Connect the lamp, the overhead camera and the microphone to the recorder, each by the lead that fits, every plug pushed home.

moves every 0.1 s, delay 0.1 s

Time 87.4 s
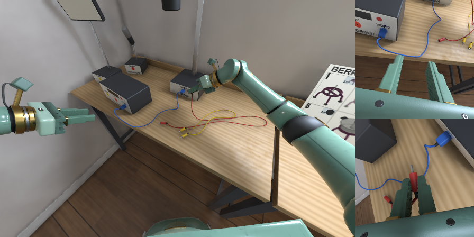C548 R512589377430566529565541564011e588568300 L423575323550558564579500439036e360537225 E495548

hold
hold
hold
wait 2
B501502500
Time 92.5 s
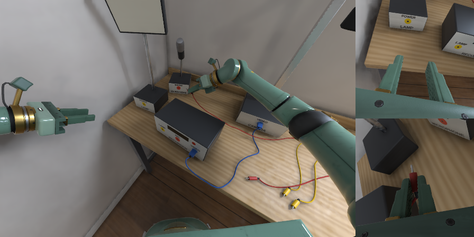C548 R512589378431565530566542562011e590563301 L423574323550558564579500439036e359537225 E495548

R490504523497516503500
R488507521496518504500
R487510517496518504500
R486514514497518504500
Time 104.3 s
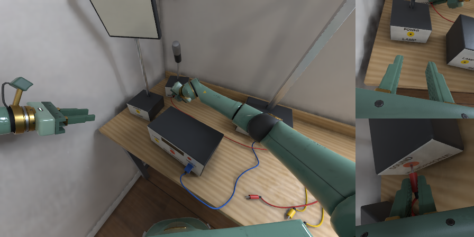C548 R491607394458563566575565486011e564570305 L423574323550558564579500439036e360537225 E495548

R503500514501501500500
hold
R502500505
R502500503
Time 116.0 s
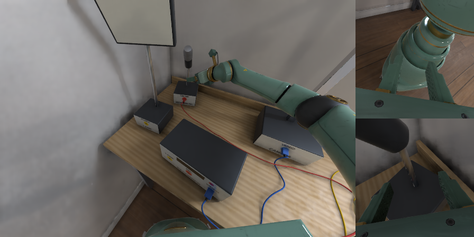C548 R516584401446550568578500562070e588554305 L419612223580559513526486405036e381521173 E495548

R481517521
R485514517
R489510512
R494505507
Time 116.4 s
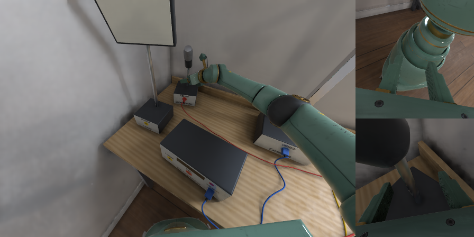C548 R508591410446551567578500562070e573557309 L420612223580559513526485405036e381521173 E495548

hold
hold
R501499500500500500460
R501500500500500500460
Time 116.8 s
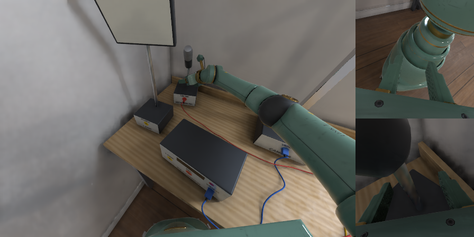C548 R507592412446550568578500562070e568557310 L420612223580559513526485405036e381521173 E495548

R500500499500500500460
R500500499500500500470
hold
hold
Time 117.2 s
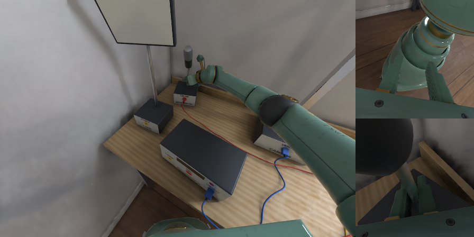C548 R507592412446550567578500562011e568557310 L420612223580559513526485405036e381521173 E495548

hold
hold
R501498500
R501497500
R501496500
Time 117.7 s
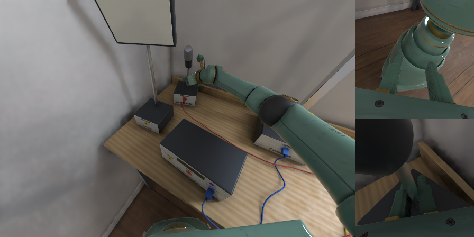C548 R507592411446551568578500562012e569557309 L420612223580559513526485405036e381521173 E495548

hold
hold
R501490500
R501484498
R501483491
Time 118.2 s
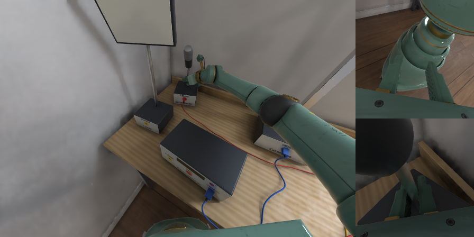C548 R507592411447551567578500562012e569557309 L420612222580559513526485405036e381521172 E495548

R500483482501500501500
R498488477500501501500
R498496478499502501500
R500499485499503501500
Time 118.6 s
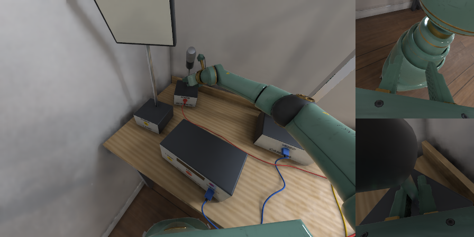C548 R506590405448550569579498561012e577556308 L420612223580559513526485405036e381521173 E495548

R501501492
R501499496
hold
hold
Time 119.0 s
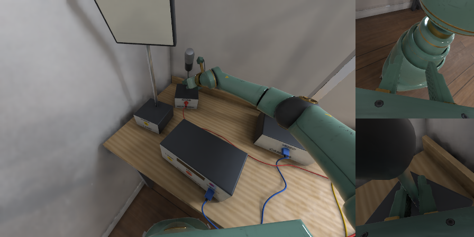C548 R506592403449551569580499560012e579557307 L420612222580559513526485405036e381521172 E495548

R501497496
R501498496
hold
R501501497500500501535
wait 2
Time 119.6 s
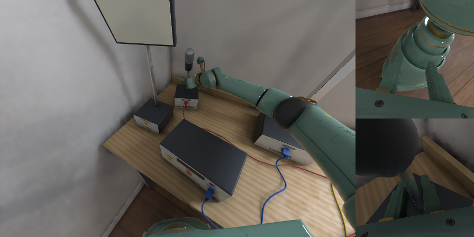C548 R506591403448550570580500560036e579557307 L420612223580559513526485405036e381521173 E495548

hold
hold
hold
hold
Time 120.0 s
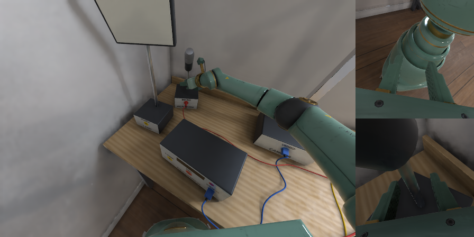C548 R506592403448550570580500560047e579557307 L420612223580559513526485405036e381521173 E495548

R508491488
R517482476
R524476468
R525476466500499500500e543487482
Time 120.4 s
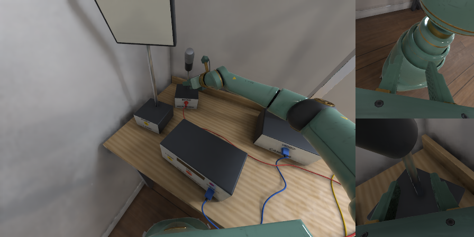C548 R511587396449550570580500559047e587556305 L420612223580559513526485405036e381521173 E495548

R522480469499494498500
R519487472499488496500
R521494471499486496500
R526499469498485495500
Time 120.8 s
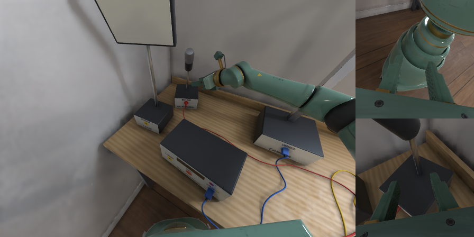C548 R521580383443552564574497568047e603550298 L420612223580559513526485405036e381521173 E495548

R530503468498485494500
R532504469499485494500
R534504472498486495500
R533503476498487496500
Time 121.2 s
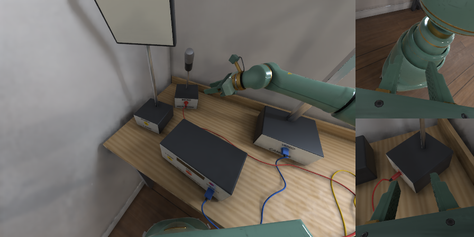C548 R534581369436559550557493582047e615547288 L420612223580559513526485405036e381521173 E495548

R528501483499489497500
R522499489499491498500
R512498495499495499500
hold
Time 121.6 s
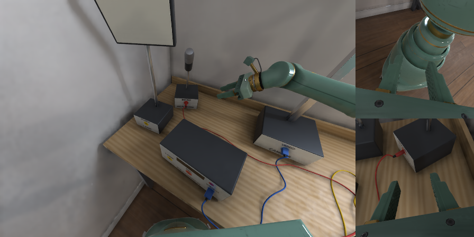C548 R546582363432562539545492589047e622546280 L419612223580559513526485405036e381521173 E495548

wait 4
R501500500
hold
hold
R500500500
hold
hold
B495502498
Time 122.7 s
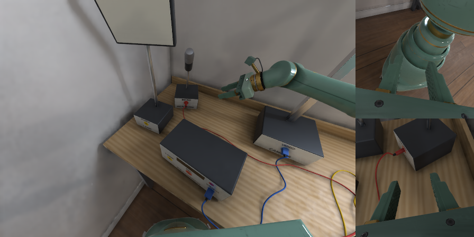C548 R546582363432562539544493589047e622545280 L420612223580559513526485405036e381521173 E495548

B487505495
B478508492
B469511488
B462514485
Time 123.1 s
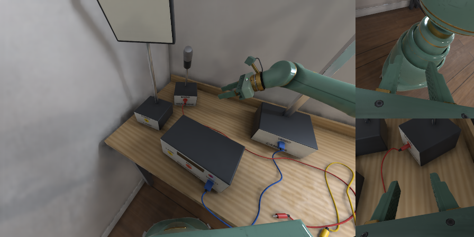C548 R546582363432562539544493589047e622545282 L420612223580559513526485405036e381521174 E495548

B455517483
B450519481
B446520479
B444521478
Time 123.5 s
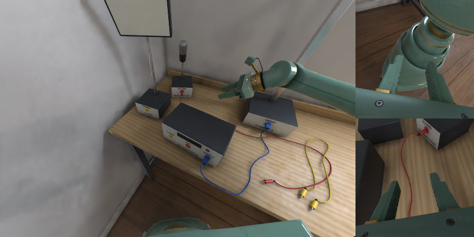C548 R546582363432562539544493589047e622546284 L420612223580559513526485405036e382521175 E495548

B444521478
B445521479
B447520480
B451518481
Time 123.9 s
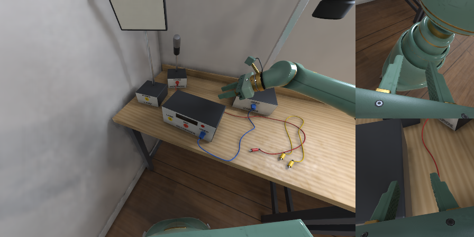C548 R546582363432562539544493589047e622545284 L419612223580559513526485405036e382521175 E495548

B457516483
B464513486
B472510490
B481507493
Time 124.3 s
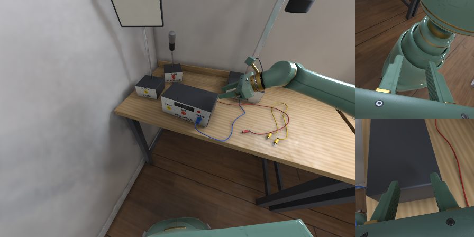C548 R546582363432562539544492589047e622546282 L420612223580559513526486405036e381521175 E495548

B490504496
hold
hold
hold
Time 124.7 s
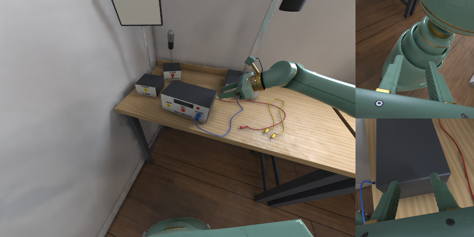C548 R546582363432562539544492589047e622545280 L420612223580559513526485405036e381521173 E495548

hold
hold
hold
R502501499500499500500
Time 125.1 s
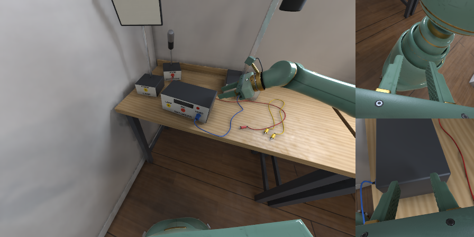C548 R546582363432562539544493589047e622545280 L420612223580559513526485405036e381521173 E495548

R511504494499496499500
R522509489499492498495
R533514483498488498500
R542518479498485498500
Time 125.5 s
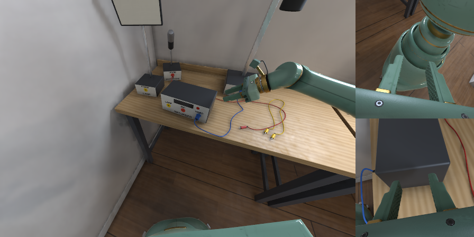C548 R553585360430564532536493593042e623546278 L420612223580559513526485405036e381521173 E495548

R545520477497484498500
R544522476497483498500
R540524477497482498500
R535525480497482497500
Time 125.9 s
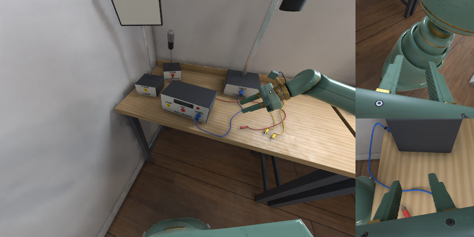C548 R572594350427567512513496599042e626547272 L419612223580559513526485405036e381521173 E495548

R526525484497483497500
R518523488498484497500
R509518493498487497500
R503513496498492498500
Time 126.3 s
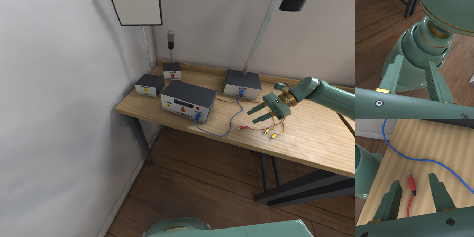C548 R582604344429570492488499599042e624549276 L419612223580559513526485405036e381521173 E495548

R501507498499496499500
hold
hold
hold
hold
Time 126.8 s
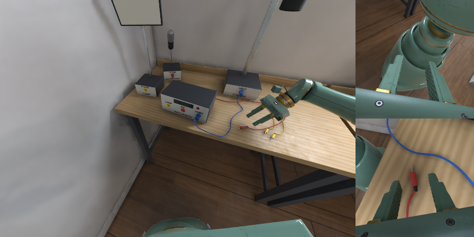C548 R583607343430570487483500598042e621550279 L420612223580559513526485405036e381521173 E495548

hold
R499499500
hold
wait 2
R496506497500499500488
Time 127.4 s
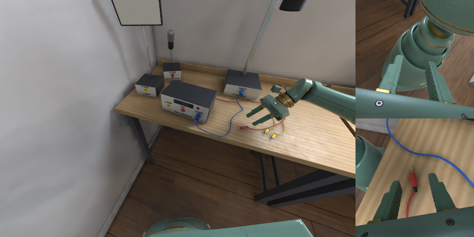C548 R583607343430571487483500598042e621550279 L420612223580559513526485405036e381521173 E495548

R491513495501497499500
R489516494501497499500
R490516494500497500500
R495514497
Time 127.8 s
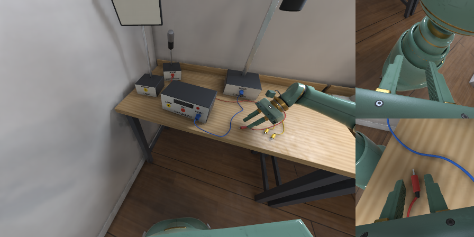C548 R579612341431571485479500598030e621552279 L420612223580559513526485405036e381521173 E495548

R499511499
R500508500
R500505500
R500502500
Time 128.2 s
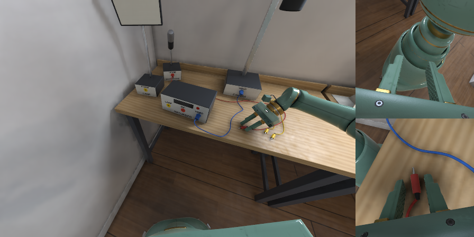C548 R578617341431571484478500598030e620554280 L420612223580559513526485405036e381521173 E495548

hold
R500501500500500500470
hold
hold
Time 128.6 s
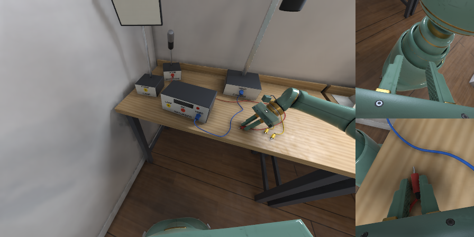C548 R578617341431571484478500598011e619554281 L420612223580559513526486405036e381521173 E495548

hold
hold
hold
R495491496498502500500
R488481491496503501500
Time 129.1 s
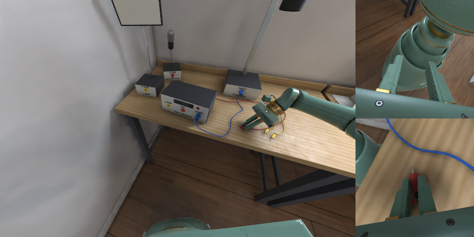C548 R578617341431571484478500598011e619554280 L420612223580559513526486405036e381521173 E495548

R479478485492506502500
R471482481487509503500
R468488482485510503500
R467492485485511503500e503498496
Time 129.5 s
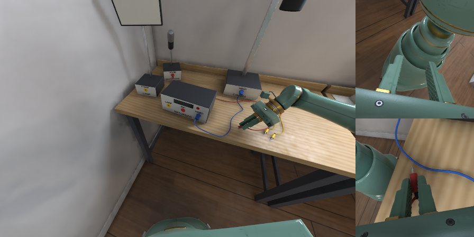C548 R569609335428567483487511599011e623552276 L420612223580559513526485405036e381521173 E495548

R467495487485511502500
R468496488486511500500
R468497490486512498500
R467498493487512497500
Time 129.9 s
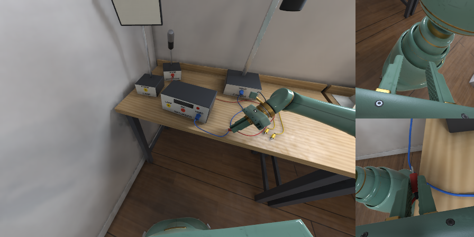C548 R555606329424562481503533594011e624551275 L420612223580559513526485405036e381521173 E495548

R467499495488513496500
R467499497489513494500
R468499499490513492500
R469500501492513491500
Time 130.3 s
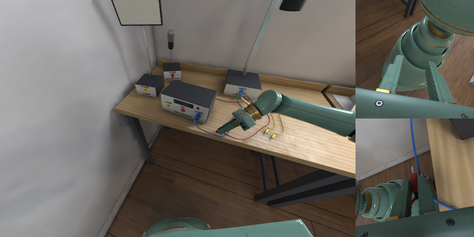C548 R540606326425564484523549584011e622552277 L420612223580559513526485405036e381521173 E495548

R470500503494514490500
R472500504495514488500
R474500505498514487500
R475501507500513487500e483489521
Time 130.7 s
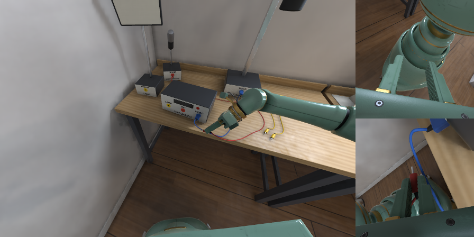C548 R527606327433574491547551572011e617552284 L420612223580559513526485405036e381521173 E495548

R477501508501513487500
R480500508502513487500
R482500509504513487500
R483500509505513488500
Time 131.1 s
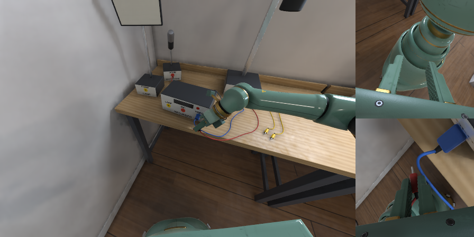C548 R517607331449586504569539561011e609547294 L420612223580559513526485405036e381521173 E495548

R485500509505513488500
R486499509506513488500
R487499510507513488500
R488499510508513488500
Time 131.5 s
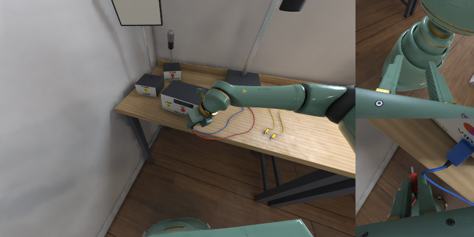C548 R510607335467592519585520549011e597543302 L420612223580559513526485405036e381521173 E495548

R489499509508512489500
R490499509508512489500
R491499509509513490500
R491498508509513490500
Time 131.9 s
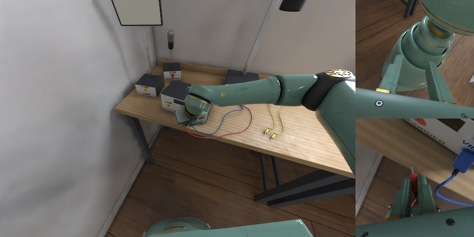C548 R505607340488593535594500533011e582539309 L420612223580559513526485405036e381521173 E495548

R492498508509513490500
R493499508509513491500
R493499508509513492500e459486503
R494499507509513492500e457483500
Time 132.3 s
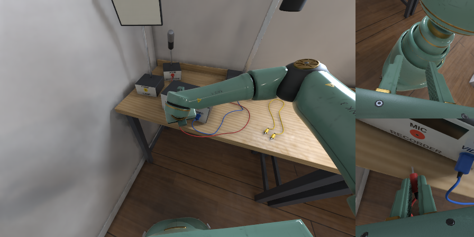C548 R502606344510587548598483512011e566535313 L420612223580559513526485405036e381521173 E495548

R495498507509514492500e457484497
R496499507509514492500e458490495
R497500507509515493500e463501495
R498500507509515494500e467506494
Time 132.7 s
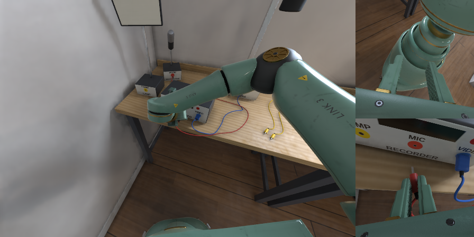C548 R500606347531578555595471489011e547529312 L420612223580559513526485405036e381521173 E495548

R500502506507514495500
R501502506505513496500
R502502504503510497500
R502502503502507498500
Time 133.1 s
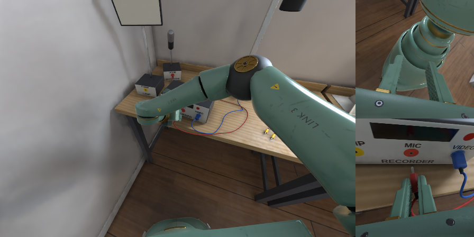C548 R499607350549568555587466465011e535532309 L420612223580559513526485405036e381521173 E495548

hold
R501500500501501500500
hold
hold
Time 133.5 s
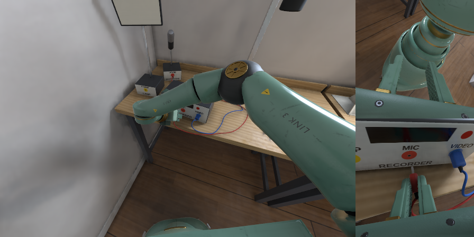C548 R500607351553566553584466458011e532534308 L420612223580559513526485405036e381521173 E495548

hold
hold
hold
R501500500
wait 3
R500498503500499500500
R501496506500498500500
R502497508
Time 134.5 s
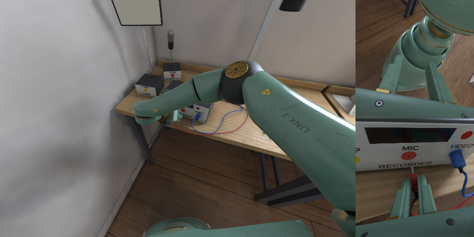C548 R500607352553566553584466459011e532534308 L420612223580559513526485405036e381521173 E495548

R503499508
hold
R501499501
hold
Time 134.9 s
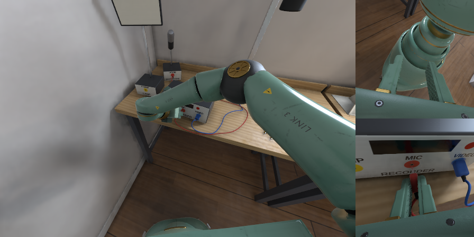C548 R501607355552566554585466460011e533534309 L420612223580559513526485405036e381521173 E495548

hold
R502500502
R503500504500499500500
R504500507
R505500509
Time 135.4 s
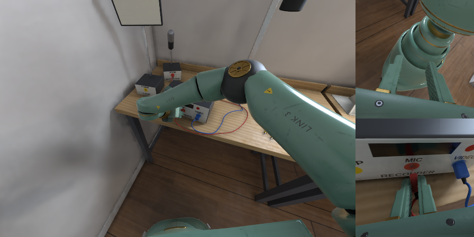C548 R502607356552566554585466460011e534534309 L420612223580559513526485405036e381521173 E495548

R506500511
R506500513501500500500
R506500512
R505500509
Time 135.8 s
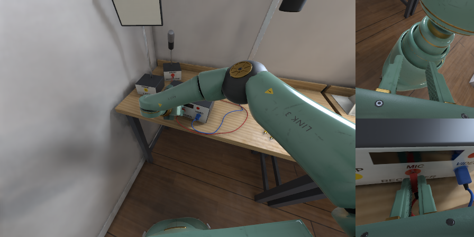C548 R503607359552567553585465460011e535534310 L420612223580559513526486405036e381521174 E495548

R503500504
R501500502
hold
hold
